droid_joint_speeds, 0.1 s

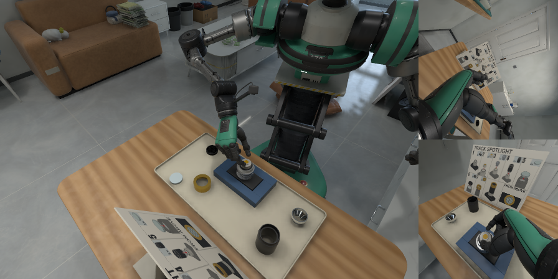R joints 67 60 -67 114 58 -45 69, 544 -106 120, 0 56 -83, 100 -1 0, 15, tips 15 26 124, 16 68 125, 7 43 71, -10 40 63, -21 39 57. L joints 15 32 24 118 97 -64 70, 495 239 335, 12 -98 17, -95 -6 32, 96, tips 15 12 123, 21 -106 124, 4 -106 125, -13 -107 122, -28 -104 102. Torso joints 204. Base. Camera 991 11 667, -62 -33 -71, -44 90 -3

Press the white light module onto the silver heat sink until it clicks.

[-0.02, 0.00, -0.01, 0.00, -0.02, 0.01, 0.01, 0.76, 0.000, 0.000, 0.000, 0.000, 0.000, 0.000, 0.000, 0.000, 0.000, 0.000, -0.009, 0.014, -0.002, 0.006, 0.012, -0.01, 0.00, 0.01, 0.01, 0.00, 0.00, 0.00, 0.00, 0.000, 0.000, 0.000, 0.000, 0.000, 0.000, 0.000, 0.000, 0.000, 0.000, 0.000, 0.000, 0.000, 0.000, 0.000, 0.000, 0.000, 0.000, 0.00]
